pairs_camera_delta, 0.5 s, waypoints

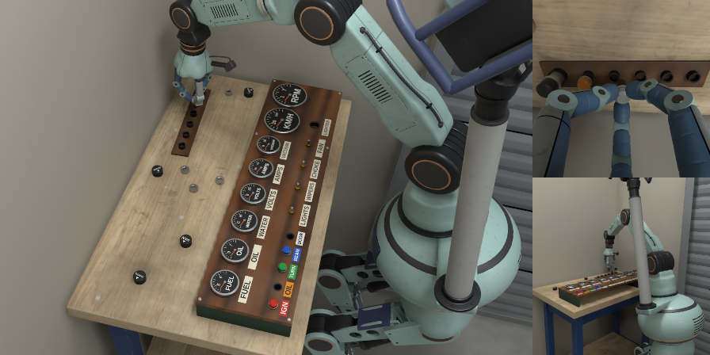R -179 -203 1495, -6 65 75, -63 56 -53, 10, tips 0 -12 145, 12 7 146, -11 7 146. Camera 1084, 5 -65 -75

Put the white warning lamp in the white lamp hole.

position x=+87 y=+93 z=-120 rotation rx=-0.4 ry=+1.0 rz=+0.8 grip=+19 thumb thumb_x=+0 thumb_y=+26 thumb_z=-19 index index_x=-34 index_y=-20 index_z=-31 middle middle_x=+34 middle_y=-20 middle_z=-31
